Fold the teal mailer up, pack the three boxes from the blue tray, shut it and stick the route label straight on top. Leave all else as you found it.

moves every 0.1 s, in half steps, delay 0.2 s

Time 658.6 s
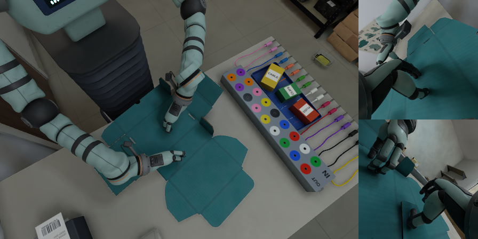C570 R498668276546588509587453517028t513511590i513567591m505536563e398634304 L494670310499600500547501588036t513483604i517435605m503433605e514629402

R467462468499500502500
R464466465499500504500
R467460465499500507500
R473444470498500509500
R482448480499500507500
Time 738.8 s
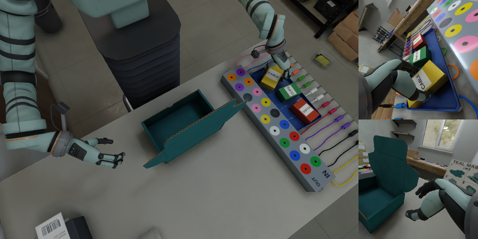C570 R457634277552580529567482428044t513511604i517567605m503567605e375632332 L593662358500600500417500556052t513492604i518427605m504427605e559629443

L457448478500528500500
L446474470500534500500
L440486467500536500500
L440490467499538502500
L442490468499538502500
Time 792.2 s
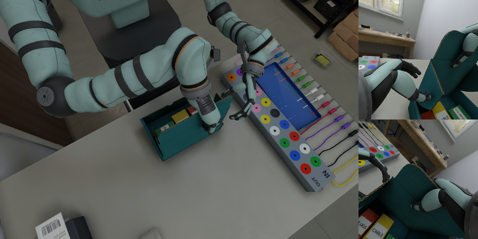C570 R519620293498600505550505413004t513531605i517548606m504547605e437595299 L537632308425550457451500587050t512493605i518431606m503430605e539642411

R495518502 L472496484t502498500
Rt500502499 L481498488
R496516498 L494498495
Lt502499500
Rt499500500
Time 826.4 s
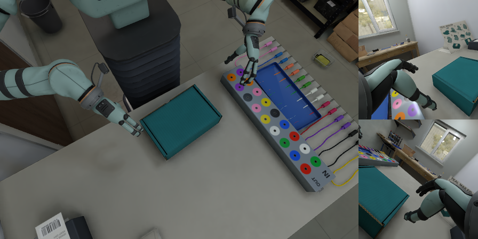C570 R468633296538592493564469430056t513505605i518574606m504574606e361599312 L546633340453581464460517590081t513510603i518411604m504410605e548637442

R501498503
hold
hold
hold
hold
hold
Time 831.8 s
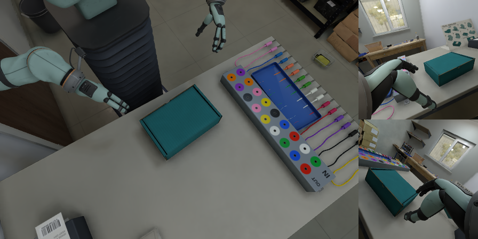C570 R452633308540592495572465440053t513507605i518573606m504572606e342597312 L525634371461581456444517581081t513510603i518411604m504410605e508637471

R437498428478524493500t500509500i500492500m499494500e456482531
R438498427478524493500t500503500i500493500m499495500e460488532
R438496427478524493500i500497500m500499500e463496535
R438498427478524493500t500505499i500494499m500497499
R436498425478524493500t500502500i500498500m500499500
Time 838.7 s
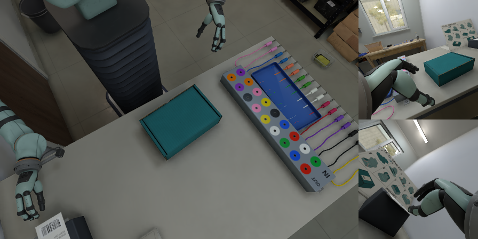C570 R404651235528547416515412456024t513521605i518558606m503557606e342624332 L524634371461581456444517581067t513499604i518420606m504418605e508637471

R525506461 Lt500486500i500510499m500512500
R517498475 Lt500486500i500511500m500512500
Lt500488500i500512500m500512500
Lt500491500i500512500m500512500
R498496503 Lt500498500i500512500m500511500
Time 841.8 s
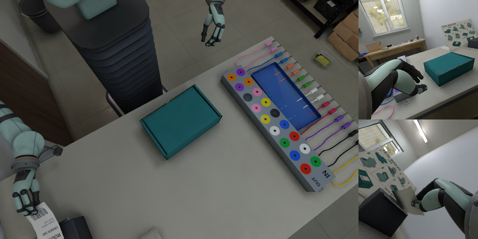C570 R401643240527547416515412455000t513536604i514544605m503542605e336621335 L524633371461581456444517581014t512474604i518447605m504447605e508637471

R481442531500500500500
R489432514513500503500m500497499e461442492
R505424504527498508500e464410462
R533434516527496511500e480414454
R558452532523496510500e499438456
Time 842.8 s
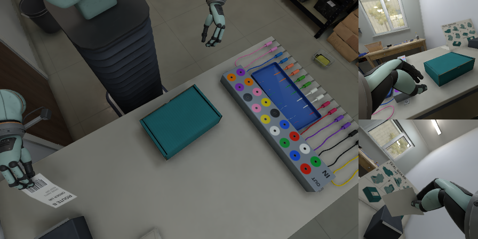C570 R418620258527568432526427437000t513536604i514544605m503542605e329602326 L524634371461581456444517581014t512474604i518447605m504447605e508637471

R582494558506492502500e557548478
R583494559506492502500e566550480
R583494559506492502500e573550483
R582496558506492502500e580550488
R580494560506492502500e585548492
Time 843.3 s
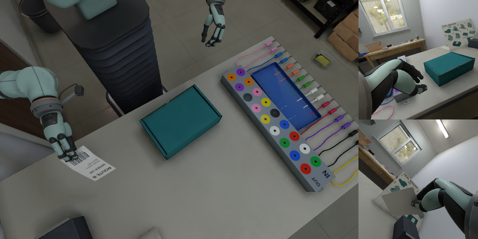C570 R441620274529572437532431435000t513536604i514544605m503542605e347616320 L524634371461581456444517581014t512474604i518447605m504447605e508637471

R580494560506492502500e588542497
R582494558506492502500e592538503
R582496558505492504500e594532507
R580496560505492504500e593528511
R580494560506492502500t500516493i502488495m501498499e595522515
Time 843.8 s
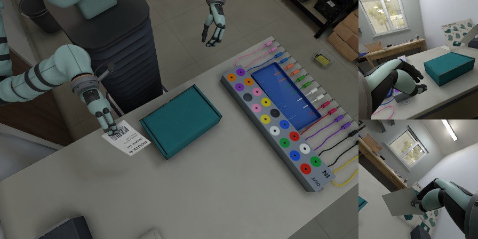C570 R464620290531576443538435434000t513536604i514544605m503542605e373628320 L525634371461581456444517581014t512474604i518447605m504447605e508637471

R580494557506492502500e592516518
R580496557506492502500e590510521
R580496557506492502500e587504525
R579494558506492502500e583498526
R574494555506492502500e574492525
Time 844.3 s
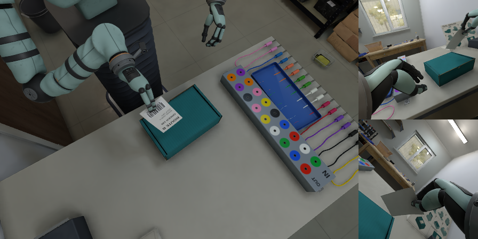C570 R488619306532580450545440433000t513536604i515544605m504543605e399632326 L525634371461581456444517581014t512474604i518447605m504447605e508637471

R543496533
R511498511
R497496500501498498500
hold
hold
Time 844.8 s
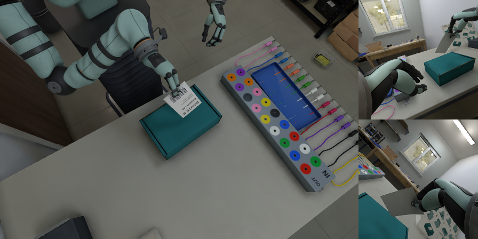C570 R499619314533582453548443434000t513536604i515544605m504543605e409631330 L525634371461581456444517581014t512474604i518447605m504447605e508637471

hold
hold
R496498499
hold
hold
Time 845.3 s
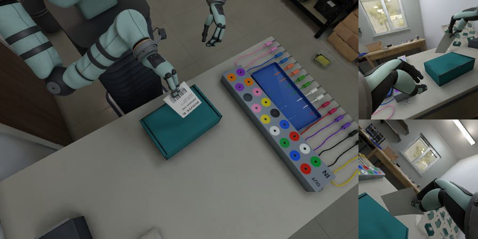C570 R498619314533582453548443434000t513536604i515544605m504543605e409631330 L525634371461581456444517581014t512474604i518447605m504447605e508637471

hold
R498508499488510493500i502487494 L500498464502498497500
R501520498477518487500 L504500427506496495500
R502524497474520485500 L503498414508496493500
R502526497474520485500 L502498413509496492500e518502408
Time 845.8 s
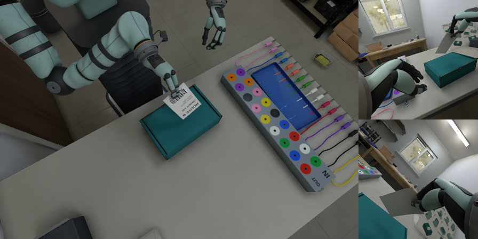C570 R499621313534576444540435436000t514536604i518543605m504544606e408632331 L525634363463582457444516581014t512474604i518447605m504447605e511638463

R499530502472516484500i498489495m500495497 L500498414507496491500e512500406
R494540505469512484500 L499498416506496492500e510494412
R490556510473508486500 L498500415506496492500e506490414
R489568514476502489500 L494502417505496494500
R488562516485500493500e489512514 L484510419504498495500
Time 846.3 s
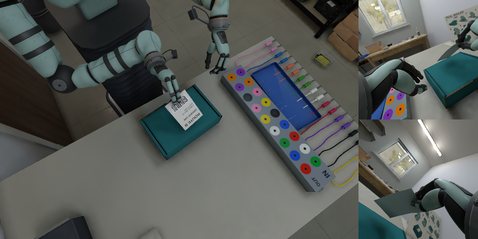C570 R499632313534553422521415452000t514536604i519543605m504545606e407635335 L527635339470588463442514580014t512474604i518447605m504447605e515637438

R487544517497500498500e493510512 L473518424
R486534515 L466524426
R489528511 L462526428
R491526511 L461526429e497480452
R493524509 L465524435e512472459
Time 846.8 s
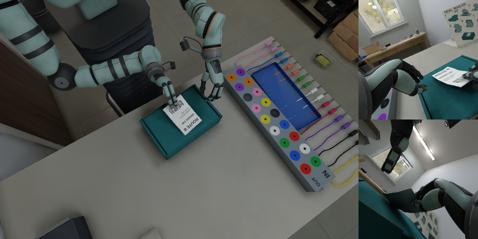C570 R496645317535547419519412457000t514536604i519543605m504545606e405638339 L520641318472589464442514580014t512474604i518447605m504447605e511634420

R496514505 L479514461e508482473
Rt501516493i498488495 Le502494491
L497498500
R498496503
Ri496488494
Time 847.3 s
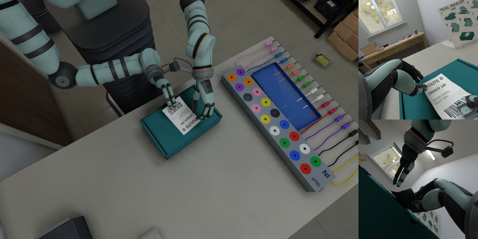C570 R495649318535547419519412457000t514536604i521542605m504545606e404639341 L516645309472589464442514580014t512474604i518447605m504447605e512630415

hold
R498498499500502500500
R499498494500506500500t502516492i494489493m500494497
R499496492500510500500
R501496493500510500500
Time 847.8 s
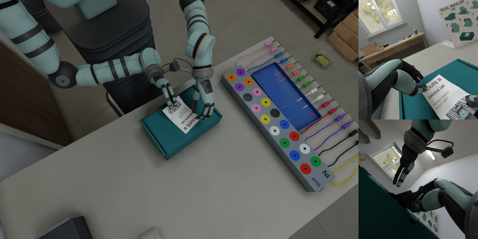C570 R495649318534547419518412457000t513535604i522541604m504545606e404639341 L515645309472589464442514580014t512474604i518447605m504447605e512630415

R499498494500508500500t504517492
hold
hold
R500492500500504500500
R502488501500508500500
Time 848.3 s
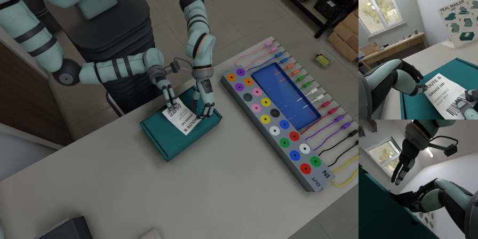C570 R495649316529547417515412455000t513535603i521540603m503545606e407639343 L516645309472589464442514580014t512474604i518447605m504447605e512630415

R505488504500512500500
R506490505498516499500t505517493i496489495m501493497
R505492506498518499500e531496522
R504494505500516500500e529494515
Rt506518492i500491496m500496498
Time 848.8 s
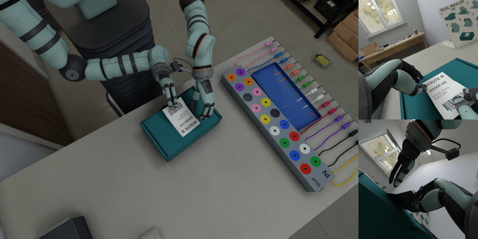C570 R496647317518547413509412454000t513535603i516542604m504544605e413639349 L515645309472589464442514580014t512474604i518447605m504447605e512631415

R499496502
hold
hold
R497494500498494503500t505516492i500488494
R498492499495486509500
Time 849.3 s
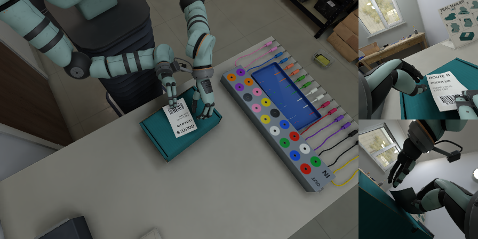C570 R496647317515547413508412454000t515536603i516544605m504543605e415638350 L515645309472589464442514580014t512474604i518447605m504447605e512631415

R498490496495484509500
R496492495494484508500t504516493i502489496
R495494496493484509500
R495496496493484509500
R497498498494484508500t503515493i501487494m500498499
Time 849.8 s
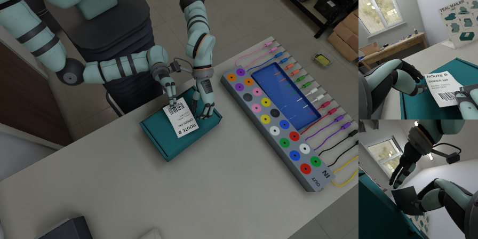C570 R496645316524544413522411461000t515537603i515545605m504543605e410638341 L515645309472589464442514580014t512474604i518447605m504447605e512631415

R496500499495486509500
R496506502496492505500
R498512503
R498510503500498500500
Rt502515493m500497499
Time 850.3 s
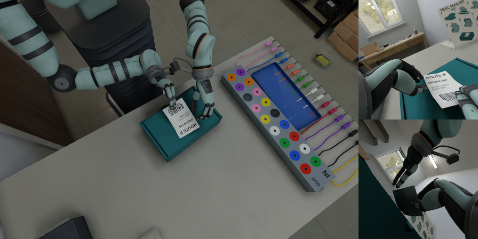C570 R496647316530542414530411467000t515537603i514545605m504543605e406636336 L515645309472589464442514580014t512474604i518447605m504447605e512631415

hold
hold
R497498500t501512495i503489496m500499500
R497500500t500510496i503491497
R499502502t500509497
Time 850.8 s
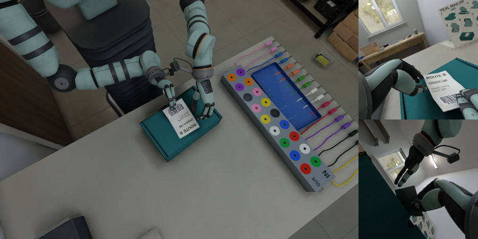C570 R496648316530542415531411467000t515537603i514545605m504543605e406637336 L515645309472589464442514580014t512474604i518447605m504447605e512631415

R498502503t499508497m500499499
Rt499507497
hold
Ri499492497
Rt500507497
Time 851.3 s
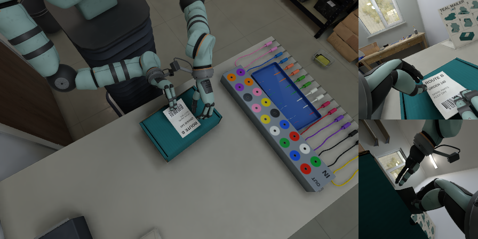C570 R496649316530542415531411467000t515536604i517544605m504544606e406637337 L515645309472589464442514580014t512474604i518447605m504447605e512631415

Rt500507498i500493497 L494498498
L472504481500496500500e501488483
L451512465500494500500e502480471
L459516468e505480474
L475518483e511484486
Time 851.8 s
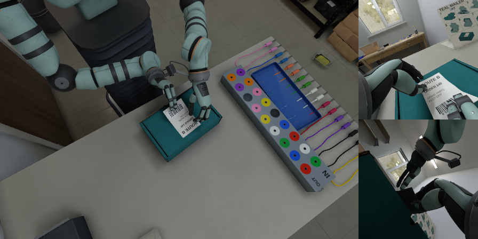C570 R496648316530542415531411467000t515535604i518544605m504544606e406637337 L510647304473589463440514579014t512474604i518447605m504447605e512629411

L491518495
L497518500
L498514503e503498500
L498512503e509496502
L499512502e506498499
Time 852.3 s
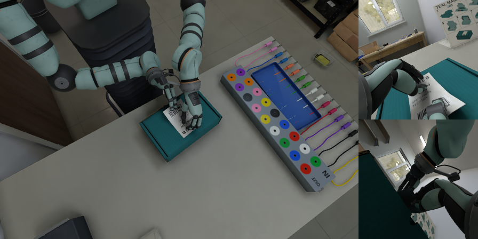C570 R496649316530542415531411467000t515535604i518543605m504544606e406637337 L507652302473589463440514578013t513473604i518447605m504447605e514627410

Lt499502501
Lt499503501
hold
Rt500505498i499496498 Lt498504501m499500502
R500496500t500502500i500499500m500499500
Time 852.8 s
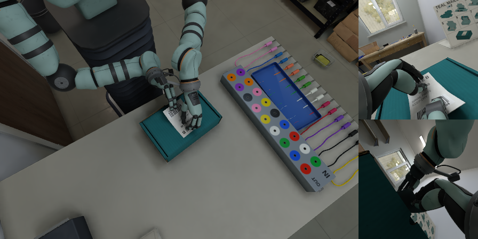C570 R496649316530542415531411467000t515535604i518543605m504544606e406637337 L507652302473589463440515578012t514472604i518447605m504447604e515626410

R500494500t500499500i500501500m500501500 Lt498505501
R500496500t500499500i500501500m500502500 Lt498505501m499500502
R500500500t500498500i500502500m500502500 Lt498505501
Rt500497500i500503500m500503500
Rt500493500i500506500m500507500 Lt498506501
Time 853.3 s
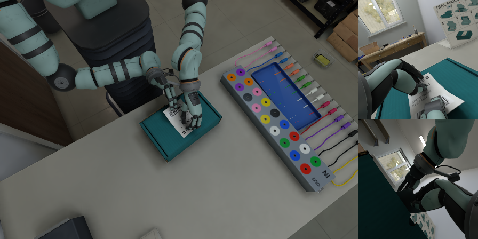C570 R496648316530542415531411467000t515533604i518545605m504546606e406637337 L507652302473589462440515578012t513473604i518447605m503448605e515626410

Rt499492500i500506500
Rt498492499i500505500
Rt498494499i500503500 Lm499499502
Rt497496499 Lt498506501
Rt497497500 Lm499498502
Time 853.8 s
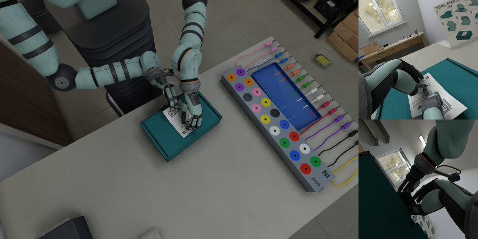C570 R496649316530542415531411467016t514524604i518552605m504553606e406637337 L507651302473589462440515578013t513473604i518447605m503448605e515626410

Rt497499500
Lm500498502
Rt497501500
Rt497502500 Lm500498502
Lt497507501m499497503
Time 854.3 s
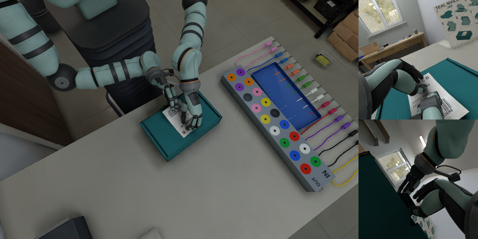C570 R496649316530542415531411467018t513522604i518552605m504553606e406637337 L507652302473589462440515578013t513473604i518447605m504448605e515626410

Rt498503500
Rt500502500
R497498500501500498500t502502500
R492498507508498496500
R486498515512496494500
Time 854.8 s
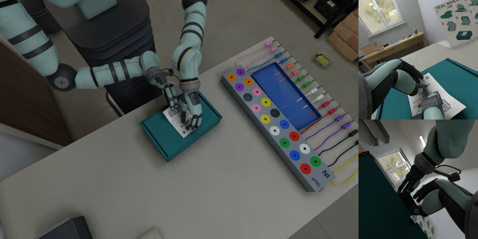C570 R496648316530542415530411467015t511525604i518552605m504553606e406637337 L507651302473589462440515578014t513475605i518447605m503448606e515626410

R484498518513494493500e480504497
R484498518515494491500e478502496 Lm500496502
R482498517516494492500 Lt498505500
R481498515515492494500
R477492510516482499500 L499514502t497504500
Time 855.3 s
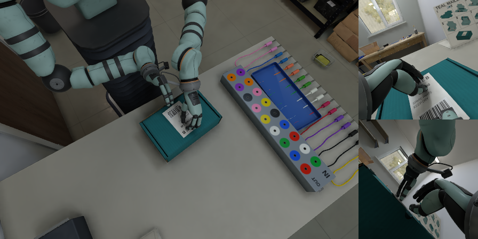C570 R492649321538551423526414456014t513525604i518552605m504553606e400638337 L507651302473589462440515578015t513475605i518447605m504448605e515626410

R472486501515474507500 L499510502
R462480481513470513500 L499496502t499499500i500502500m499500501
R453476463513470515500e426442412 L499480502t500494499i500504499m500502499
R447472454515470514500e423422410 L500474500t502488497i500507498m500504498
R447472451513470513500e422408417 L495478506t501499500i500499500m500500499
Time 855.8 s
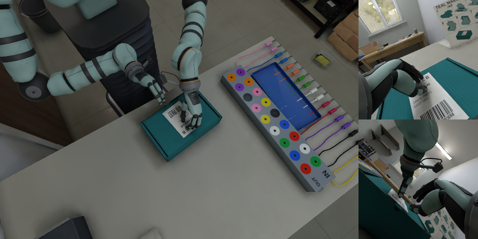C570 R483646319550564442543423452014t513526604i518552605m504553606e384630321 L507650302473589463439514578014t512475604i518449605m503447606e515626410

R448472452512470514500e422394427 L471490534
R448472452512470517500e425382440 L450500558
R447472451513470515500e430374453 L464510543
R451474455513474515500 L488518516
R471484472508484509500 L498522503
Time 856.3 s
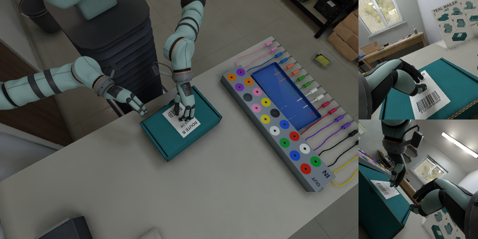C570 R468639306553577466566437460014t513526604i518552605m504553606e363600303 L500649310473589463439514578013t513473604i518448605m503447605e513631416

R492494491503494502500 L502522501
L503514502
L501508506
R502498501 L500494503t499501501m500499502
L502478501t499502501
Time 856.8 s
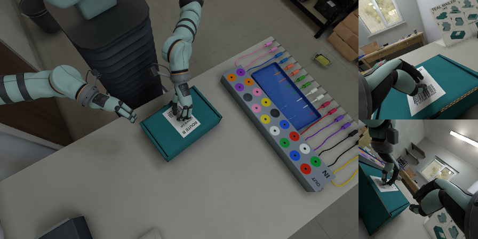C570 R464637302552581473572441462014t513526604i518552605m504553606e358591302 L500652310473589463440515578012t513473604i518448605m504447604e512631416

L502472501
L498478506
L487488520
L478500531
L484510523
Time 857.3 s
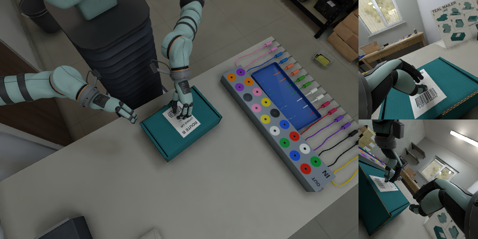C570 R465637302552581473572441462014t513526604i518552605m504553606e358591302 L499648311473589463440514578014t512475605i518448605m504447606e512632417

L495516509m500500499
L500522503
L502524501t500499500
L500514503
L500508503e504496501
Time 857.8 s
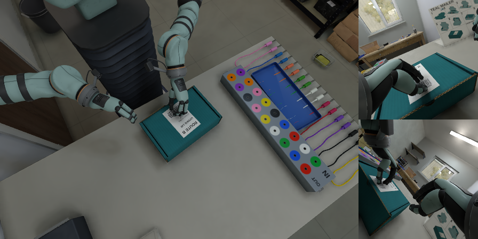C570 R464637302552581473572441462014t513526604i518552605m504553606e358591301 L497652314473589463440514578014t513474605i518448605m504447605e511634420

L500494500t499501500m499501501
L501476498m499502501
L502458501
L499454504
L498470506
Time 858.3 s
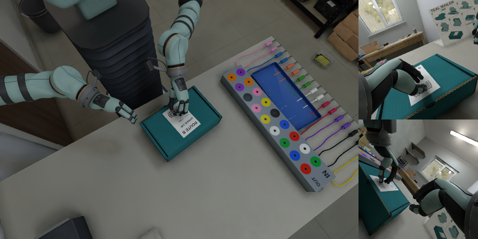C570 R465638302552581473572441462014t513526604i518552605m504553606e358591302 L497648313473589463439514578014t513474605i518448605m503447606e512633418

hold
hold
hold
hold
hold
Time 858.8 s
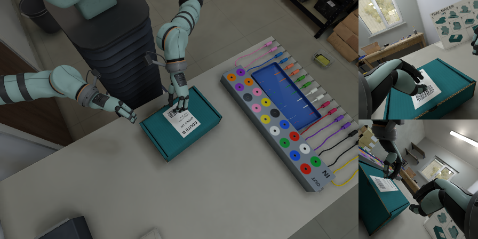C570 R464637302552581473572441462014t513526604i518552605m504553606e358591302 L497645314473589463439514578014t513474605i518448605m503448606e512632418

R502496504 L500496503
hold
R501496506
hold
R500498503
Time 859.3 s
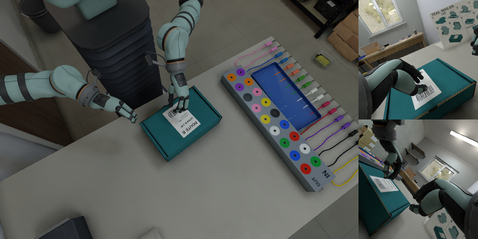C570 R465637302552581473572441462014t513526604i518552605m504553606e358591302 L497644314473589463440514578014t513474605i518448605m503448606e512632418

hold
R496492499t500494500i500507500m500506499 L519492515499502494500t500505500i500494501m500494500
R489484494t500488500i500512500m500512499 L552484538496506482500t500511500i500489501m500489500
R485480491t500483500i500517500m500514499 L575480553494510475500t500516500i500484500m500484500
R482478491t500481500i500518500m500516500 L582478558494512475500t500518500i500482500m500482500e564476565
R483478489t500482500i500518500m500518500 L580478557494512475500t500519500i500481500m500482500e563468566
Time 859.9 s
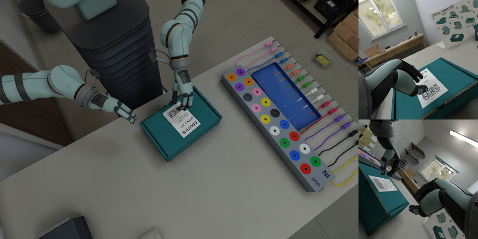C570 R463635301552581473572441462029t513519604i518560605m504560605e355589302 L505643319480590462444521580027t513480605i518441606m503441606e519631425

R483478489 L578478556494510475500i500486500m500487500
R486484492 L577478554495510474500
R492492497t500497500 L577478554495510474500
L560484544497508480500
L528490522499504492500
